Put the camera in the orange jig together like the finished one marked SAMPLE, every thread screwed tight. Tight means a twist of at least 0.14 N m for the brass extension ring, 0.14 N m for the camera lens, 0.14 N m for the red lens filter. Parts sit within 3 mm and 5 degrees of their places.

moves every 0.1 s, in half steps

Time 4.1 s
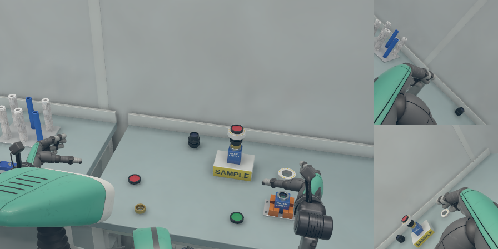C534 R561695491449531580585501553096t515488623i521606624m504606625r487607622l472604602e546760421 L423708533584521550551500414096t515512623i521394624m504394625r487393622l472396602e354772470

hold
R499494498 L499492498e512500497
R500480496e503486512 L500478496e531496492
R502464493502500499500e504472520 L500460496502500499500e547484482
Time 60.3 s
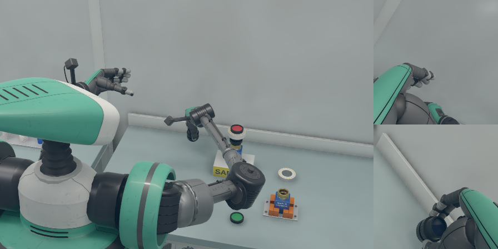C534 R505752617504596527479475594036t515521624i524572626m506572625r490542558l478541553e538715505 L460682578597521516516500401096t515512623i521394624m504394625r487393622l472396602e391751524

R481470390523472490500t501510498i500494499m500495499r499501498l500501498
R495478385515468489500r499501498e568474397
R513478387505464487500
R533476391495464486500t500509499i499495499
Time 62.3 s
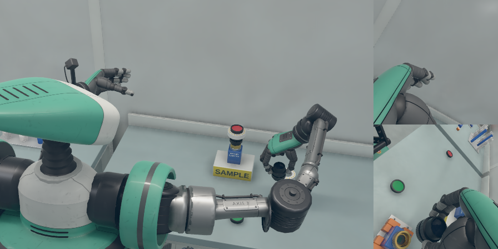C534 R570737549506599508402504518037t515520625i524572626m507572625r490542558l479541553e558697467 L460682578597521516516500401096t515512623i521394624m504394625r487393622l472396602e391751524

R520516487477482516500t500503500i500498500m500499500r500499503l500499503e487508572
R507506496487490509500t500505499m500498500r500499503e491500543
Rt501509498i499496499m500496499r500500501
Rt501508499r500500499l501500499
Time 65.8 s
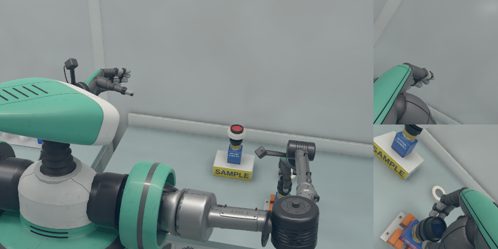C534 R574746545502600498508502600037t514520625i524572626m507572625r490541560l479540555e556684439 L460682578597521516516500401096t515512623i521394624m504394625r487393622l472396602e391751524

R497498503501590499500t502507499r500500498l500500499
R497498503501594499500t502505499i499497499m500497499r500500499
R498498504503602497500
R500498503501612499500t502506499i500496500
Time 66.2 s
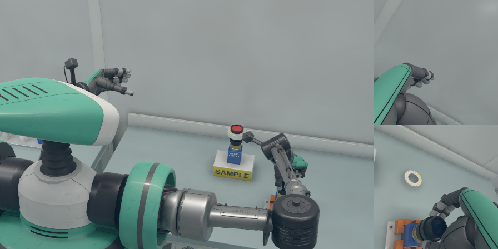C534 R573746545500600498565501576036t515521624i523572625m506572625r490541559l478540554e557686443 L460682578597521516516500401096t515512623i521394624m504394625r487393622l472396602e391751524

R500500503501620499500t502508499m500496499r500501499
R498500504499622499500t502510498i500495499r500501498l500501499
R498500504499606499500t502509499l500501498e497564603
R497500503499578499500t502507499i499496499
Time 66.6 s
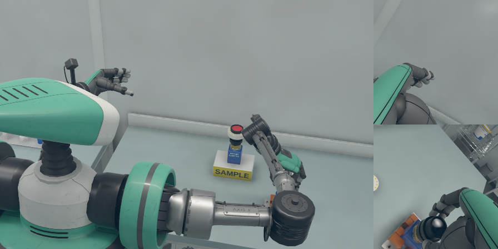C534 R573746546499600499600501498036t514521624i524572625m506572625r490542558l478541553e558699461 L460682578597521516516500401096t515512623i521394624m504394625r487393622l472396602e391751524

R499500501499534499500t501503500i500498500m500498500l501500500
R497500500497490500500t500499500i500500501m500501500r500500501l500499501
R499498499497444500500i500501500
R500500497497408500500t500498500i500501500m500502500
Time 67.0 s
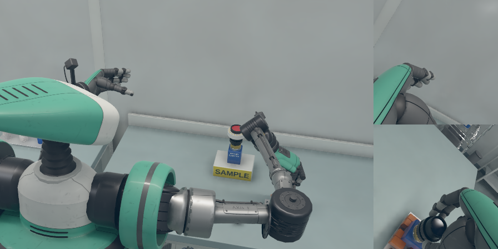C534 R573746546499600499600500491038t515520624i524573626m506573625r490542558l478540553e558699461 L460682578597521516516500401096t515512623i521394624m504394625r487393622l472396602e391751524

R502498496500388500500t500498500i500502500m500502500
R502498496500380500500t500496500i500504500m500503500
R502496496501384501500t500496500i500506500m500505500r500499503l501500502e485440419
R500498497500394503500r500499505l500500503
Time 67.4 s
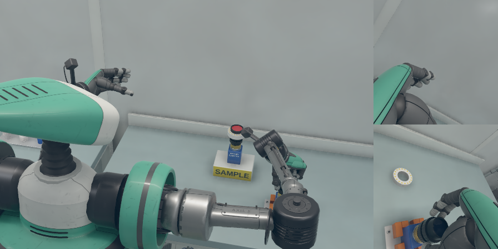C534 R573747545501600498572501570046t514516624i524577626m506577626r490542559l478540554e557686444 L460682578597521516516500401096t515512623i521394624m504394625r487393622l472396602e391751524

R503496497501402501500m500502500l500500503
R504498499501408501500t501499500r500499503l500500503
R507498499501412501500r500500502
R506498500501412501500r500500502
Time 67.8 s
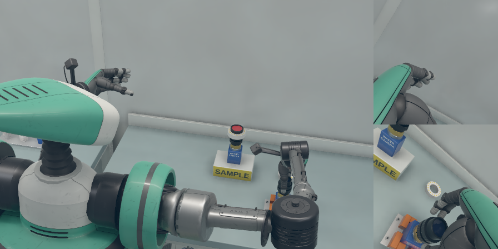C534 R573747545501600498515501599050t515515624i524579626m506579626r490541564l478540558e556683439 L460682578597521516516500401096t515512623i521394624m504394625r487393622l472396602e391751524

R504498502501408501500r500500502l501500501
R501500501500404503500
R501500501500396503500
R501500501500386503500t500502500i500498500m500498500l500499501
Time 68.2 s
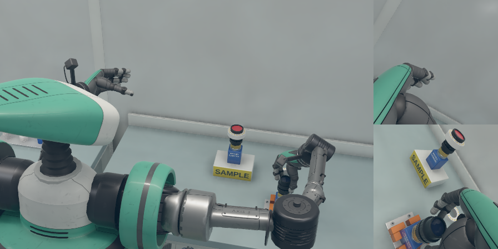C534 R574746545501600500452500588050t515515624i524579626m506579626r490541566l479540559e558690448 L460682578597521516516500401096t515512623i521394624m504394625r487393622l472396602e391751524

R500500503499380501500t500505500i500494500m500495500
R497500503497382503500m500495500
R496500501496402501500t500504500i500495500m500495500e484528613
R497500500497430500500t500501500m500498500
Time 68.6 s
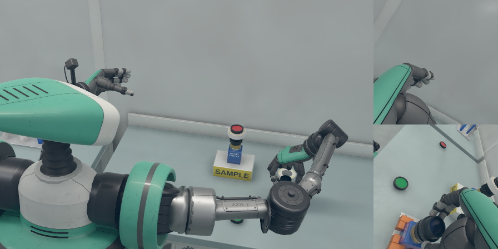C534 R574746546499600501404499529040t515519624i524573626m506574626r490541566l479539559e557700471 L460682579597521516516500401096t515512623i521394624m504394625r487393622l472396602e391751524

R499498499499476499500t500510498i499494498m500495498r500500498l500500499
R500500497497518500500t501518496i499491497m500493497r500500497l501500497
R503500497499564499500i499492498
R503498497499598499500i499491499m500494499r500500497l501501497
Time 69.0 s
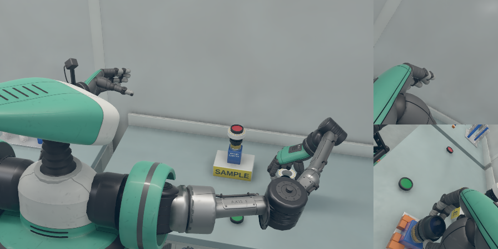C534 R574746546500600500406500534034t514522624i524571625m506570624r490540564l479539557e558699470 L460682579597521516516500401096t515512623i521394624m504394625r487393622l472396602e391751524

R502498496500616497500t503514497m500495499r500500497
R499498496501620499500t503513498l500500498
R497498497503612500500t502510498i499493498m500496499r500500497l500500498
R497498497503602500500t502508499i499495499m500498500l500500498
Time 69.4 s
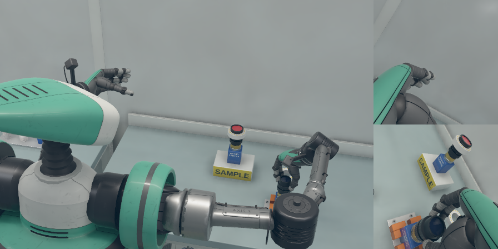C534 R574746546501600499450501586035t514521624i524571626m506570624r491540561l479540555e558689447 L460682578597521516516500401096t515512623i521394624m504394625r487393622l472396602e391751524

R499498499501596499500t502505499i500497499m500499500r499500497l500501498e488464449
R497498500501592499500t502504500r499501498
R497498500501588499500t502503500m500499500
R494500500501586499500t503505500i499496500r500501500l500500501
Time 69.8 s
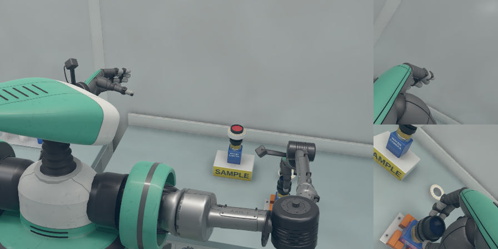C534 R574747545500600499520501598036t514520624i524572625m506571625r490541558l479541552e556683439 L460682578597521516516500401096t515512623i521394624m504394625r487393622l472396602e391751524

R496500501501590499500
R497500503501594499500
R497500503501602499500t502503500i500497500r500501501
R497500503501612499500m500501500r500500501l501500501
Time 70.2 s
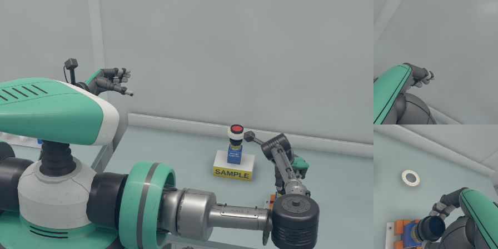C534 R574747545499600499568501574036t515520625i524572626m506571625r490541558l478541553e557686443 L460682578597521516516500401096t515512623i521394624m504394625r487393622l472396602e391751524

R498502504500620497500t502502499i500498499r500500502l501500502
R497502506500622497500r500499503
R496500504500600497500t501501499l500499502
R497500503499572499500t501503500m500499500
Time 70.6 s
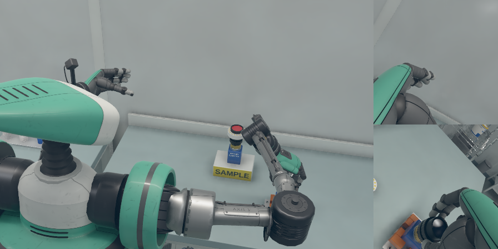C534 R573747546499600501600501496037t516520624i524571625m506574625r490541562l479540555e558699460 L460682579597521516516500401096t515512623i521394624m504394625r487393622l472396602e391751524

R499498499499526499500t500501500i500499500r500500499l501500500
R499498499499482499500t500499500i500501500m500499500l500501499
R500498497499436499500t500498500i500502500m500500499
R501498499499404501500t499497500i500503500m500501500
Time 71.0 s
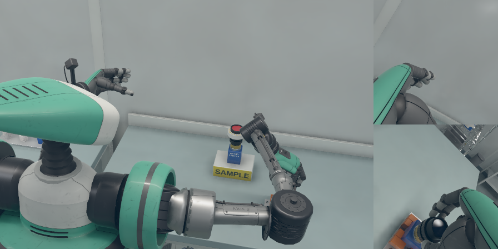C534 R573747546500600500600500494038t516520624i524572625m506574625r490541561l479540555e558699460 L460682578597521516516500401096t515512623i521394624m504394625r487393622l472396602e391751524

R501498499499384501500t500497500i500503500m500502500
R500496497500380500500t500495500i500505500m500505500
R500496497500388500500t500497500i500505500r500500502l500500502e485440427
R503496497501398501500
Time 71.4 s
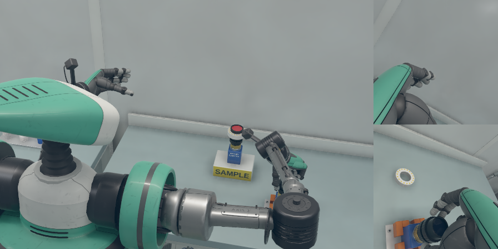C534 R573747545500600498570501572048t515515624i524578625m506578625r490541561l478540555e557685443 L460682578597521516516500401096t515512623i521394624m504394625r487393622l472396602e391751524

R504498499501406501500r500500502
R504498499501410501500r500500502l500500502
R503498500501412501500r500500502
R504496502501412501500r500500502
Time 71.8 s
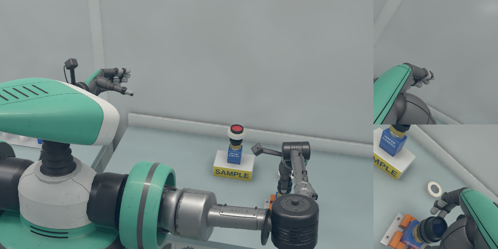C534 R574747545501600499513501599050t515514624i524579625m506579625r490541564l478540558e556683440 L460682578597521516516500401096t515512623i521394624m504394625r487393622l472396602e391751524

R504498502501408501500r500500502l501499501
R501498501500404503500
R500500503500396503500r500499501
R500500503500386503500t500502500i500498500m500498500
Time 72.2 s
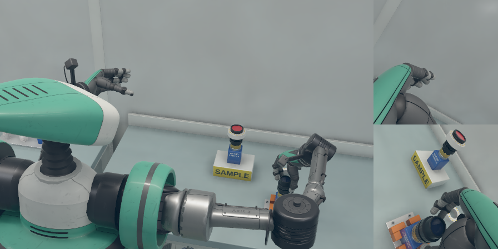C534 R574746545500600500458501591050t515514624i524579625m506579625r490541566l479540559e558690449 L460682578597521516516500401096t515512623i521394624m504394625r487393622l472396602e391751524

R500500503499380501500t500505500i500495500m500496500
R499500501499382501500m500496500e489548627
R496500501497404500500t500504500i499495500m500496500
R497498500497432500500t500504500m500496500
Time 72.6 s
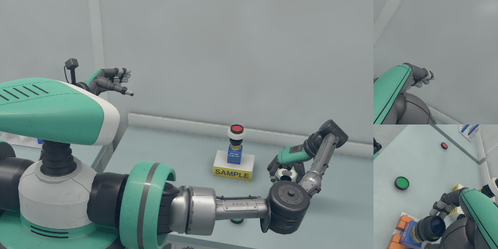C534 R574746546500600502404499527041t515519624i524574625m506575625r490540566l479539559e557700471 L460682579597521516516500401096t515512623i521394624m504394625r487393622l472396602e391751524

R499500499497464500500t500507499i499497499r500500499
Rt501519496i499492499m500493498r500500497l500500498
Rt502527492i499487497m500490496
Rt501522494i499488497m500492497r500500497l501500497
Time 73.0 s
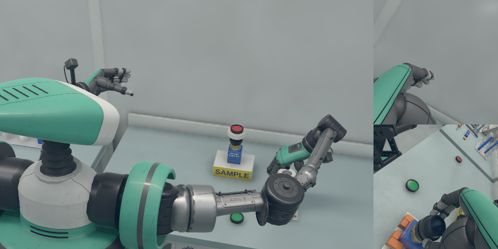C534 R574746546499600501401499512034t516523624i523573625m506571624r490540564l479539558e556701477 L460682578597521516516500401096t515512623i521394624m504394625r487393622l472396602e391751524

R499500499499498499500t501520495i499486497m500491497r500500497
Rt501516496i499490498m500493498r500500497l501501498
Rt501514497i499491499m500495499r500500497l500500498
R500498500500510500500t501510499i500494500m500497500r500500497l500500498
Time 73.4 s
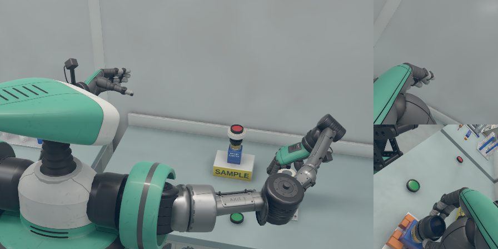C534 R574746546500600500401500511034t515522624i523572625m506570624r490540561l479540555e556701477 L460682578597521516516500401096t515512623i521394624m504394625r487393622l472396602e391751524

R500500500500528500500t501508499i500495499m500498500l500500498
R501500499500554497500t501506499i500496499m500499500r500501498l500501498
R503500497500586497500t502505499i499497499
R502500496501608499500t502503500i499498500m500501500r499502500l500501500
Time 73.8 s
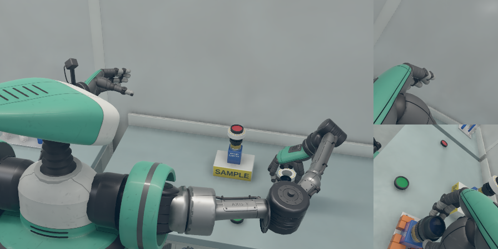C534 R574746546501600500410501544035t514521624i524572625m506571625r491540558l479541552e558699466 L460682578597521516516500401096t515512623i521394624m504394625r487393622l472396602e391751524

R500498497503620500500l500500501
R499498499503616500500t502505500i499495500m500499500r500501501
R499498499503606500500t502505499
R497498500504598499500i500496499m500498500e487456439
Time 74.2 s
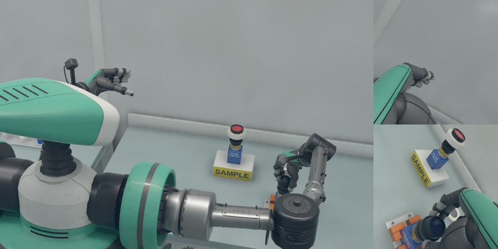C534 R574747545500600499467501595036t515521625i523572626m506571625r490542559l478541553e557688445 L460682578597521516516500401096t515512623i521394624m504394625r487393622l472396602e391751524

R497500500503592497500t502504499i500497499m500499500r500500501l501500501
R497498500501588499500t502503500r500500502l501499502
R497500500501586499500r500499502
R496500501501588499500t503505500i499496500
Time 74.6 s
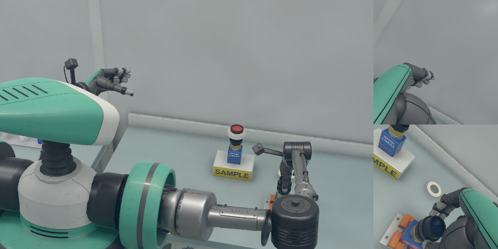C534 R574747545500600499528501596036t515521625i524572625m506571625r490541561l479540555e556683439 L460682578597521516516500401096t515512623i521394624m504394625r487393622l472396602e391751524

R497498503501592499500i499497500
R497500503501598499500t502504500
R498500504503608497500t501503500r500500501l500500501
R498500504503618497500i500498499
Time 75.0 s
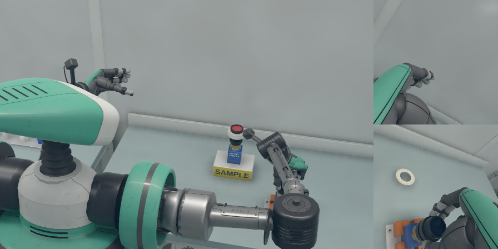C534 R573747545499600500582501558037t515520625i523572626m506571625r490541561l479540555e557687445 L460682578597521516516500401096t515512623i521394624m504394625r487393622l472396602e391751524

R498502504500622497500t501503499m501500500r500500502l500500502
R497502503499610499500
R497500503499584499500t502502499
R499500501499544499500t501501500i500499500m500499500
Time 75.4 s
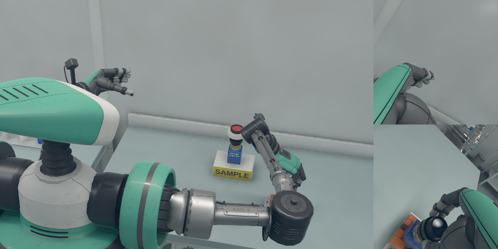C534 R573747546500600501599500489037t515521624i524572625m507573626r490541563l479540557e558701462 L460682579597521516516500401096t515512623i521394624m504394625r487393622l472396602e391751524

R497500500497498500500t499499500i500500501r500500499l500500499
R500498497497454500500t499498500i500501500m499499499
R500498497497416500500t499498501i500502500m499500500
R503496497500392500500t499497501i500503500m500502500
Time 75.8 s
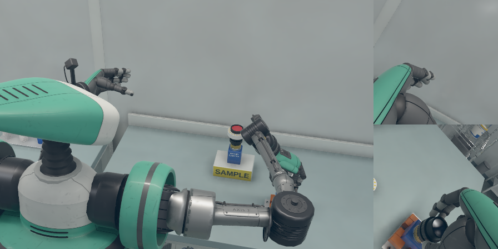C534 R573747546500600499599500512040t514519625i524573625m506573625r490541562l479540556e558697457 L460682578597521516516500401096t515512623i521394624m504394625r487393622l472396602e391751524

R501496499500380500500t500497500i500503500m500503500
R500496497500382500500t500495500i500505500m500506500r500500501l500500501
R500498497500394503500t501497499m500504500r500500502l500500502e485450446
R503498497500404503500
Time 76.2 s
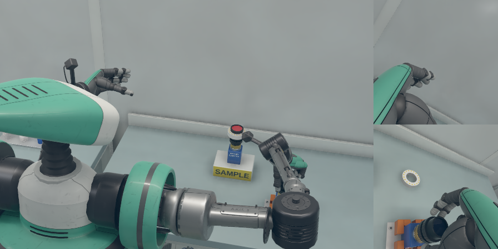C534 R573747545500600498562501579049t514514625i524578625m506579625r491541563l478539557e556683442 L459682578597520516516500401096t515512623i521394624m504394625r487393622l472396602e391751524

R506496500501410501500r500500502l500500502
R506498500503414500500
R506498500501416501500r500500502
R504498502501412501500
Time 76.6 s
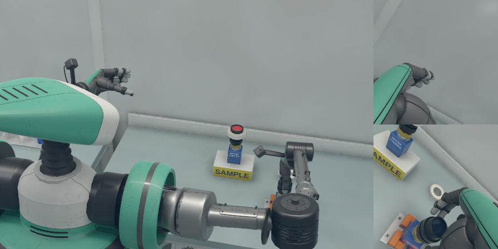C534 R574747545501600499513501599050t515514624i524579625m506579625r491541565l478539559e556683440 L460682578597521516516500401096t515512623i521394624m504394625r487393622l472396602e391751524

R501498501501406501500
R501498501500400503500
R500498503499390501500
R500500503499382501500t500505500i500495500m500495500
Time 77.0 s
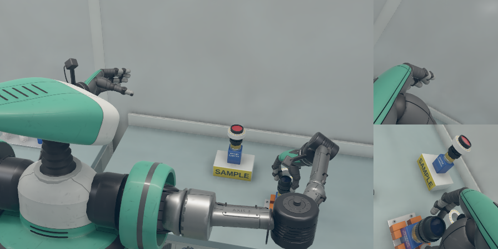C534 R574746545500600500450500587050t515514624i524579625m506579625r491541566l478540559e558692451 L460682578597521516516500401096t515512623i521394624m504394625r487393622l472396602e391751524

R499502501499380501500
R499502501499392501500t500505500i500495500m500495500
R497500500497418500500t500504500i500497500m500496500
R497498500497456500500m500498500
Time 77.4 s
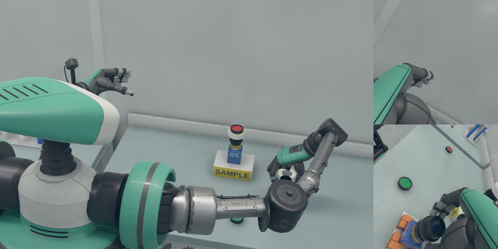C534 R574746546499600502402499522039t515519624i524573625m506573625r491541566l478540559e557701473 L460682579597521516516500401096t515512623i521394624m504394625r487393622l472396602e391751524

R499498499496502498500t501513498i499493499m500494498r500500498l501500499
R501500499497546497500t501523494i499489497m500490496r500500497l501500497e511486447
R504500496500586497500t501514497i499492498m500494498
R502500496501610499500m500494499r499500497l501500497
